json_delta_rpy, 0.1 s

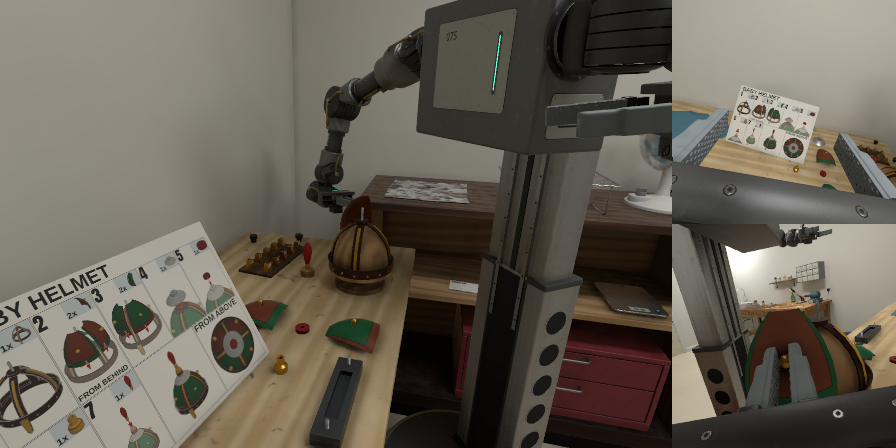R 204 -382 186, -16 98 9, 98 16 8, 12. L 316 399 495, 80 -58 -14, -58 -81 -1, 110. Base. Camera 667 687 524, -34 -88 -33, -93 35 1

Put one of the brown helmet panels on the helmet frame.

{"right": {"position": {"x": 1.6, "y": 4.8, "z": -2.6}, "rotation": {"roll": 0.4, "pitch": -0.4, "yaw": 0.4}, "grip": 0.00}}
